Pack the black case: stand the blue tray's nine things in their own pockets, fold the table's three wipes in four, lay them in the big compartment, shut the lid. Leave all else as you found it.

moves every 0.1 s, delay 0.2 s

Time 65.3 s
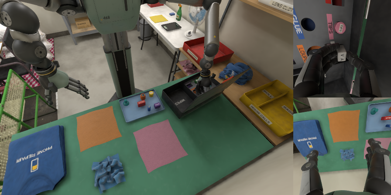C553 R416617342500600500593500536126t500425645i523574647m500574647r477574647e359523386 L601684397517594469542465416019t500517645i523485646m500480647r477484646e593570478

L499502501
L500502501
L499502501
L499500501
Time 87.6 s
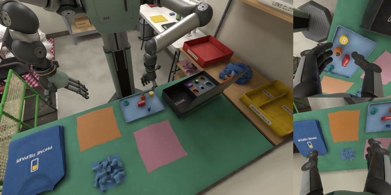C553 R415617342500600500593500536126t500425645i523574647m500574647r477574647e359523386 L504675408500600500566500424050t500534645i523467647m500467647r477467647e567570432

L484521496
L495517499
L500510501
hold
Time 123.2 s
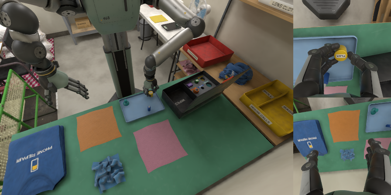C553 R415617342500600500593500536126t500425645i523574647m500574647r477574647e359523386 L510692410507600502596493528030t500522644i523484645m500474647r477483645e564582431

L505456502500499500500t500497499m500510498r500499500e505460498
L512463504500497500500m500509498e509463504
L525476508501493500500
L537489511501488500500
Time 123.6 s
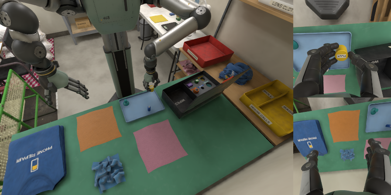C553 R415617342500600500593500536126t500425645i523574647m500574647r477574647e359523386 L511674410506600501595494529031t500524645i523483646m500476647r477481646e568567432

L544496513500486500500
L547499515499486500500t500495499i500501500r500501500
L547500515499486500500e527496541
L546500515500486500500
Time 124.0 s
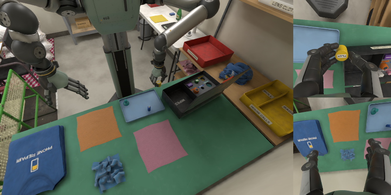C553 R415617342500600500593500536126t500425645i523574647m500574647r477574647e359523386 L525670415506600503590493543031t500524645i523483646m500476647r477481646e577565443

L545499514500486500500
L546499514500485500500
L546499514500486500500t500496499i500499500m500507498
L546500514499486500500r500499500
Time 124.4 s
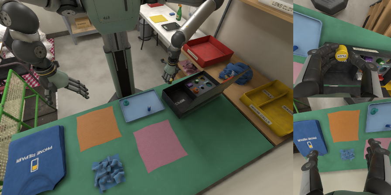C553 R416617342500600500593500536126t500425645i523574647m500574647r477574647e359523386 L545670422505600503578494562031t500524645i523484646m500476647r477481645e588564463

L546500514499486499500
L545499514500486499500
L545499514500486500500
L546499514499485500500m500508498
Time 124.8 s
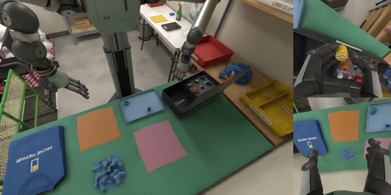C553 R416617342500600500593500536126t500425645i523574647m500574647r477574647e359523386 L568670429504600503561495579031t500524645i523483646m500476647r477481646e594564486

L546499514499486500500
L546499514500486499500r500501500
L545499513500486499500
L545499513500486500500
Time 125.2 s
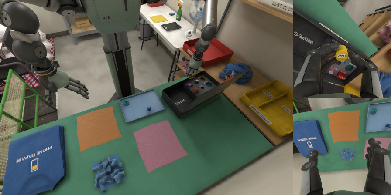C553 R416617342500600500593500536126t500425645i523574647m500574647r477574647e359523386 L586670435503600503545496589031t500524645i523483646m500476647r477481646e594565497

L544500513499486500500
L542503513499486499500
L529512510500490499500e501500495
L515522506
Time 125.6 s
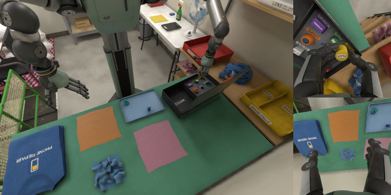C553 R416617342500600500593500536126t500425645i523574647m500574647r477574647e359523386 L606670441501600503524496597031t500524645i523483646m500476647r477481645e594566503

L505522501500499499500
L500517501
L498509501
L498502501499500500500
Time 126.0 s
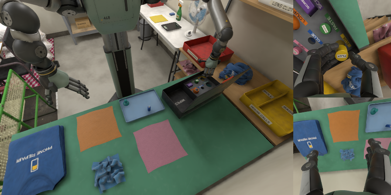C553 R416617342500600500593500536126t500425645i523574647m500574647r477574647e359523386 L615680444501600504515496599031t500524645i523483646m500476647r477482645e594567499

hold
hold
hold
hold
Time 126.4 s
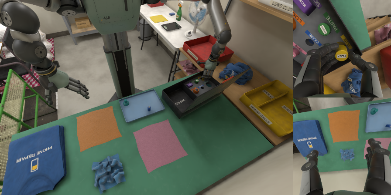C553 R416617342500600500593500536126t500425645i523574647m500574647r477574647e359523386 L615681444501600503515496599031t500524645i523483646m500476647r477482645e594568500

hold
L498498500
hold
hold
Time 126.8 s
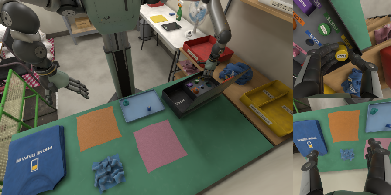C553 R416617342500600500593500536126t500425645i523574647m500574647r477574647e359523386 L615681444501600503515497599031t500524645i523483646m500476647r477482645e594568500

L499499501
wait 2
L498500500501500500500
L498501500
L498502499502500499500
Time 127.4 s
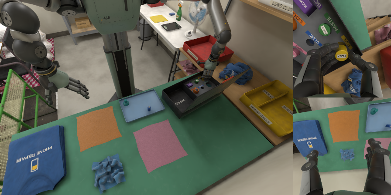C553 R416617342500600500593500536126t500425645i523574647m500574647r477574647e359523386 L615681444501600503515497599031t500524645i523483646m500476647r477482645e594568500

L497502499
L497502499502500499500
L498502500502500499500
L498501500
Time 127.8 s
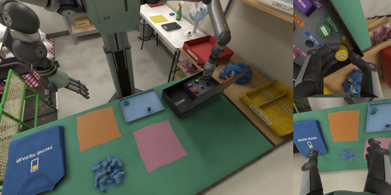C553 R416617342500600500593500536126t500425645i523574647m500574647r477574647e359523386 L614682443502600506515494599031t500524645i523483646m500476647r477482645e594568497

hold
L499499500
hold
hold
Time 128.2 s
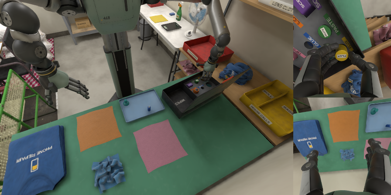C553 R416617342500600500593500536126t500425645i523574647m500574647r477574647e359523386 L614683443503600508515492599031t500524645i523483646m500476647r477482645e594568495

hold
L499499501501500499500
L499501501
L499502501
L499503501
L499503501
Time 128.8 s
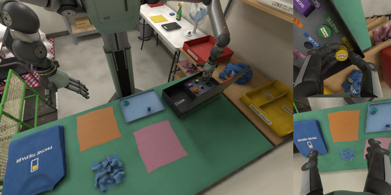C553 R416617342500600500593500536126t500425645i523574647m500574647r477574647e359523386 L614684443503600508515491598031t500524645i523483646m500476647r477482645e594569494

L499502501
L499502500
L499502500
L499502501
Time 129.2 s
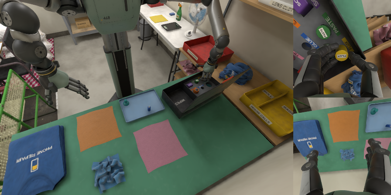C553 R416617342500600500593500536126t500425645i523574647m500574647r477574647e359523386 L614686443503600509515491599031t500524645i523483646m500476647r477482645e594569493

hold
hold
hold
hold
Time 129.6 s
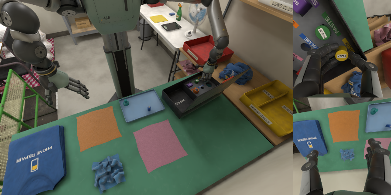C553 R416617342500600500593500536126t500425645i523574647m500574647r477574647e359523386 L614687443503600509515491599031t500524645i523483646m500476647r477482645e594570493

Lt500497499m500506498r500499500
Lt500499500m500502499r500499500
Lt500501500m500499500
Li500499500
Lt500501500i500498500m500499500r500499500
Lt500501500m500499500r500498500
Lt500503500i500496500m500497500r500497500
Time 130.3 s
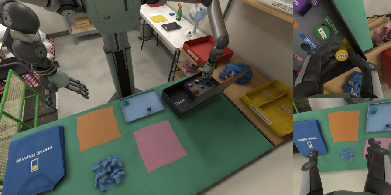C553 R416617342500600500593500536126t500425645i523574647m500574647r477574647e359523386 L614687443503600509515491599033t500525645i523483646m500474647r477481646e594570493

Lt500505500i500493500m500496500r500493500
L499499500t500504500i500492501m500497500r500493501
Li500493501m500499500
hold
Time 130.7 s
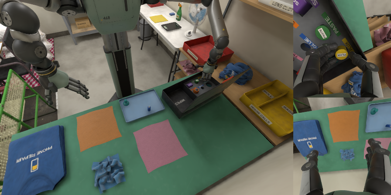C553 R416617342500600500593500536126t500425645i523574647m500574647r477574647e359523386 L614687443503600509515491599038t500527645i523479646m500472647r477478646e594570493

Lm500501499r500498500
hold
Lr500499500
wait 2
L499487501t500497500i500503500m500503500r500503500
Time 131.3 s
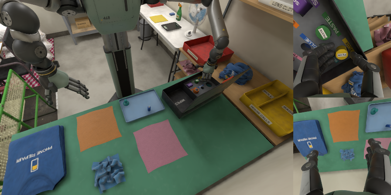C553 R416617342500600500593500536126t500425645i523574647m500574647r477574647e359523386 L614687443503600509515491599041t500530645i523472647m500472646r477472646e594570493

L498474501i500502500m500501500r500501500
L496464498t500492498i500504499m500503499r500503499
L491463496500501500500t500498500i500501500m500502500r500502500
L480472489500507501500t500496499i500502500e500491499
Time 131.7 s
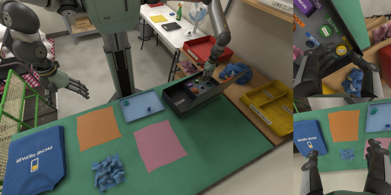C553 R416617342500600500593500536126t500425645i523574647m500574647r477574647e359523386 L614680443503600508515491599037t500528645i523474647m500473646r477473646e594568495

L468484483500513501500t500494499i500504500m500504500r500504500e500492489
L461493478500515501500t500502500i500500501m500500501r500500501
L457498476500515501500t500503501i500499500
L455500475500516501500r500499500
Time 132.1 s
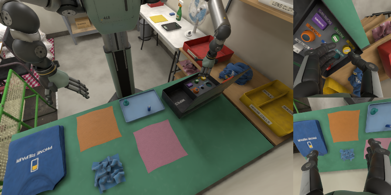C553 R416617342500600500593500536126t500425645i523574647m500574647r477574647e359523386 L604670437504600507528492596029t500523644i523477646m500476646r477476646e594564497

L455500476499516501500
L456500476499515502500e496497468
L456499475499515502500
L455499474499516501500
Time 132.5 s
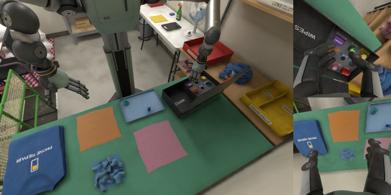C553 R416617342500600500593500536126t500425645i523574647m500574647r477574647e359523386 L585670425504600505550493586034t500526645i523475647m500475647r477475646e594564486

L455500476499516501500
L456500476499515502500
L457500476499515502500e486499462
L457499475499516501500
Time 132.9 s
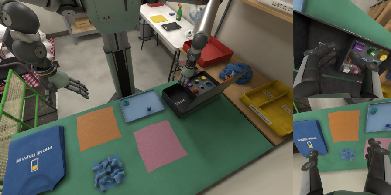C553 R416617342500600500593500536126t500425645i523574647m500574647r477574647e359523386 L566670413503600504569495572034t500526645i523475647m500475647r477475646e591564470

L456499475499516501500
L456500476499515502500
L457500476499515502500
L457500476499515501500e473500462
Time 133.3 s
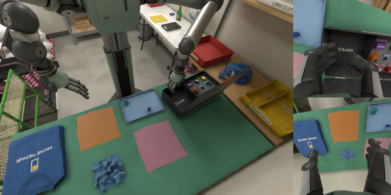C553 R416617342500600500593500536126t500425645i523574647m500574647r477574647e359523386 L547670400502600502584497554034t500526645i523475647m500475647r477475646e584564454

L456500476499516501500e470500463
Re503501498 L457501476499515501500e469502467
Re503500497 L457505479499513501500e468506469
L457510481499508501500e465510470
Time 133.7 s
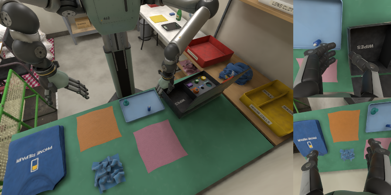C553 R416617342500600500593500536126t500425645i523574647m500574647r477574647e359523386 L528671389501600501595499532034t500526645i523475647m500475647r477475646e573564438

L459515484
L463518488
L472519491
L485519496
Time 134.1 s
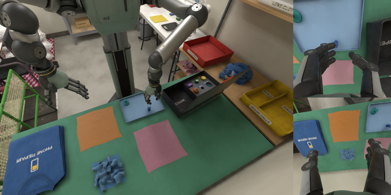C553 R415617342500600500593500536126t500425645i523574647m500574647r477574647e359524386 L510676380500600500597500523034t500526645i523475647m500475647r477475646e559568425

L496516500
L501509502
hold
L500499501500501500500
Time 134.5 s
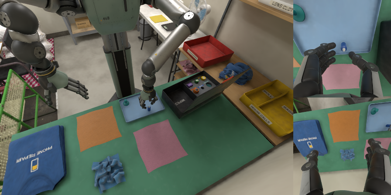C553 R415617342500600500593500536126t500425645i523574647m500574647r477574647e359523386 L504684377500600500597500523034t500526645i523475647m500475647r477475646e551575420

hold
hold
hold
hold
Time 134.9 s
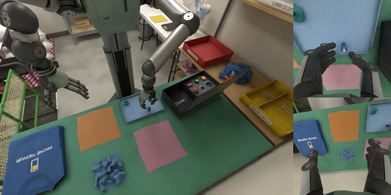C553 R415617342500600500593500536126t500425645i523574647m500574647r477574647e359523386 L504684377500600500597500522034t500526645i523475647m500475647r477475646e551575420

L502499502
L503499503
hold
hold
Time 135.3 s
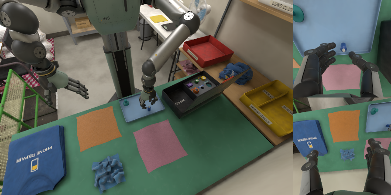C553 R415617342500600500593500536126t500425645i523574647m500574647r477574647e359523386 L504684377500600500597500522034t500526645i523475647m500475647r477475646e551575420

L500500501
hold
hold
L501502501
L501504501
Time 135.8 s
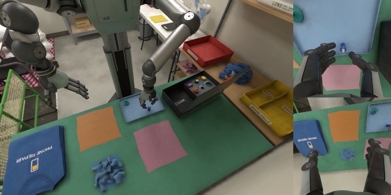C553 R415617342500600500593500536126t500425645i523574647m500574647r477574647e359524386 L505684378500600500597500522034t500526645i523475647m500475647r477475646e551575420

L501505501
L501505501
L502505501
L502505501
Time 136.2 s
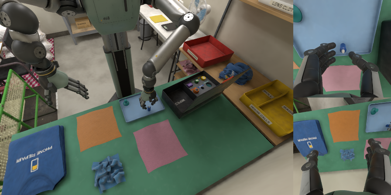C553 R415617342500600500593500536126t500425645i523574647m500574647r477574647e359523386 L505686378500600500597500522034t500526645i523475647m500475647r477475646e551576420

L502505501499499501500
L501505501
L501505501500500500500
L501504501
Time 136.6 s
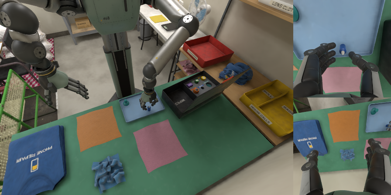C553 R415617342500600500593500536126t500425645i523574647m500574647r477574647e359523386 L505688377500600500597500523034t500526645i523475647m500475647r477475646e551578421

L500504501
L501505501
L501505502
L501505502
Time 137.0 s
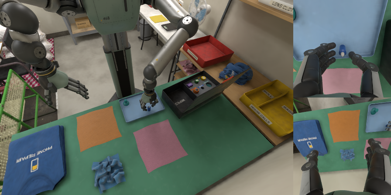C553 R415617342500600500593500536126t500425645i523574647m500574647r477574647e359523386 L505691377500600500597500523034t500526645i523475647m500475647r477475646e550580420

L500505501
L500503501
L500502501
hold
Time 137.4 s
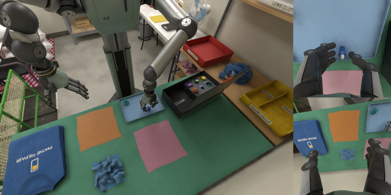C553 R415617342500600500593500536126t500425645i523574647m500574647r477574647e359523386 L505693377500600500597500523034t500526645i523475647m500475647r477475646e550581420

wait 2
Lt500497500i500503500m500504500r500502500
Lt500494500i500506500m500506500r500506500
Lt500493500i500509500r500509500
Li500505500m500506500r500504500
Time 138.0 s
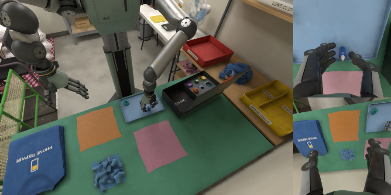C553 R415617342500600500593500536126t500425645i523574647m500574647r477574647e359523386 L505694377500600500597500523033t500526645i523475647m500475647r477476646e549582420

Lt500495500i500505500m500506500r500504500
Lt500498500i500501500m500502500r500501500
Lt500493497i500504499m500504498r500504499
Lt500487495i500506498m500507497r500506498
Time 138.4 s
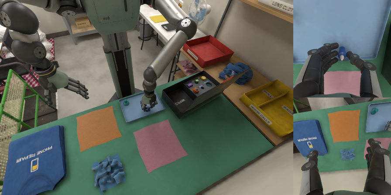C553 R415617342500600500593500536126t500425645i523574647m500574647r477574647e359523386 L505694377500600500597500523020t500520645i523483647m500482647r477482646e549582420

Lt500485494i500507498m500508497r500507498
Li500506498m500510497r500506498
Lt500491497m500513496
Lt500494498r500502500
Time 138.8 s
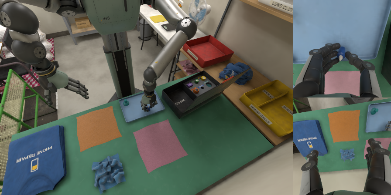C553 R415617342500600500593500536126t500425645i523574647m500574647r477574647e359523386 L505694377500600500597500523017t500514643i523489645m500480647r477488645e549582420

Lt500495499m500511497r500500501
L501495501t500496499i500499501r500499501
L501485501t500497499i500498501m500510497r500498501e502489499
L501473502t500497499e505481499
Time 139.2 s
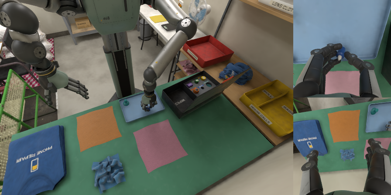C553 R415617342500600500593500536126t500425645i523574647m500574647r477574647e359524386 L505694377500600500597500523017t500514644i523491644m500480648r477490645e550581421

L503463503t500498500
L509459504i500499501m500509498
L519463507500500502500i500499501
L528470511499500503500t500497499i500499501m500507498r500499501
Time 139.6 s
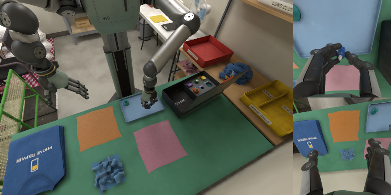C553 R415617342500600501593500536126t500425645i523574647m500574647r477574647e359523386 L506684377500600500597500523017t500515644i523490645m500480647r477489645e552574421

L536478514499500503500t500498499i500499500r500498501
L541485516500500503500i500498500m500506498e533487527
L543493517500500502500t500499499r500498500
L544497518500500501500m500505498
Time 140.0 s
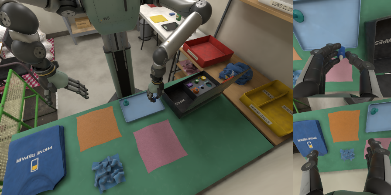C553 R415617342500600500593500536126t500425645i523574647m500574647r477574647e359523386 L517670382497600498597504523018t500517645i523488646m500481648r477488646e566566430

L545500518500500501500t500497499m500506498
L545500518t500495499i500501500m500507498r500501500
L544499518500500501500t500493498i500502500m500508498r500502500
L544499518500500502500t500493498e519496531
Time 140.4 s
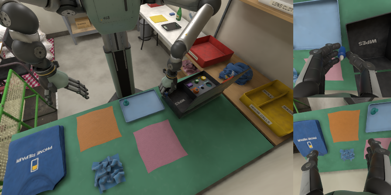C553 R415617342500600501593500536126t500425645i523574647m500574647r477574647e359523386 L536668390494600498597506523018t500518645i523487646m500482647r477486646e579564445

L544499517e516497529
L544499518499500501500t500495499m500507498e515498531
L544500518t500497499r500499500e513498529
L544499517500499501500t500498499i500499500m500506498e510498525
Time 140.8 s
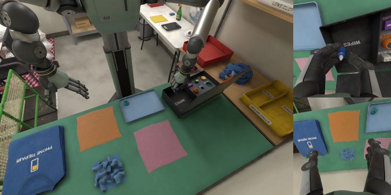C553 R416617342500600500593500536126t500425645i523574647m500574647r477574647e359523386 L555668398492600497597508523017t500517645i523488646m500482647r477488646e587562460

L543499518500499501500t500499499i500498500r500498500
L544499518500500501500m500505498
L544499517t500498499m500506498
L544499517499500501500t500495499i500501500m500506498r500501500
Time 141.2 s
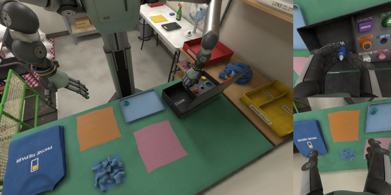C553 R416617342500600500593500536126t500425645i523574647m500574647r477574647e359523386 L577668407490599496597511523018t500518645i523488646m500482647r477487646e592562476

L543499518t500493498i500502500m500507498r500502500
L542500518500500501500t500492498
L541501516500500501500t500494498e501498503
L535506514t500495499m500507498e501503500
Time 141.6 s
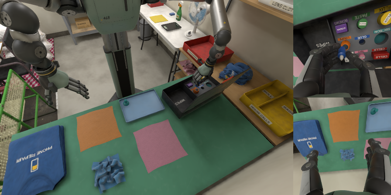C553 R416617342500600500593500536126t500425645i523574647m500574647r477574647e359523386 L594668414488599495597512523018t500518645i523488646m500482647r477487646e594563483

L521516508t500497499i500499500m500506498r500499500e499513496
L508524505500500500500t500498499e498514492
L502521502t500498499i500498500m500505498r500498500
L499514501t500499499
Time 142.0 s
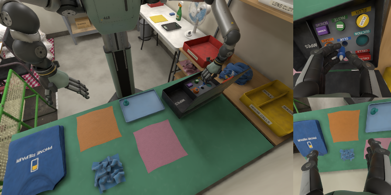C553 R416617342500600500593500536126t500425645i523574647m500574647r477574647e359523386 L609672420487599495596514523018t500517645i523489646m500482647r477488646e594565484

L499506501t500498499
Lt500496499m500506498r500501500
Lt500493498i500502500m500507498
Lt500492498r500502500
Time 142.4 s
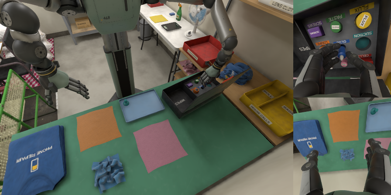C553 R416617342500600500593500536126t500425645i523574647m500574647r477574647e359523386 L610680421487599495596514523018t500518645i523487646m500482647r477486646e593568482

Lt500493498
Lt500495498m500507498
L497498499t500497499i500499500m500506498r500499500
Lt500498499
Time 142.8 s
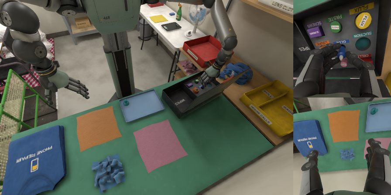C553 R416617342500600500593500536126t500425645i523574647m500574647r477574647e359523386 L610680421487599495596514523017t500517645i523489646m500482647r477488646e593568482

Lt500499499i500498500r500498500
hold
Lt500497499
Lt500494499i500501500m500507498r500501500
